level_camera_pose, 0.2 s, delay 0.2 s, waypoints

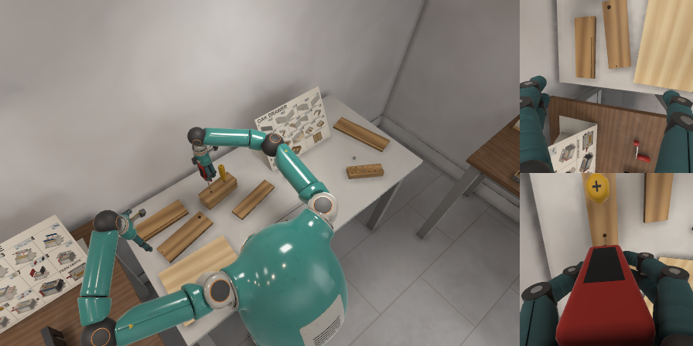R -257 1173 880, 0 100 -1, 70 -1 -71, 35, tips 0 -27 144, 12 25 146, -12 26 146. L -452 1068 545, 1 93 36, 60 28 -75, 126, tips 0 80 143, 12 -79 144, -12 -79 144. Base. Camera 1403, -1 80 60, 100 2 0
R436793470500600499570499429035t500500500i500500500m500500500 L387767386501593536560528425126t500500500i500500500m500500500 B500500500

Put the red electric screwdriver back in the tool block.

R435796470500600499570499429021t500543477i500464482m500465485 L387767386501594535560527425126t500501500
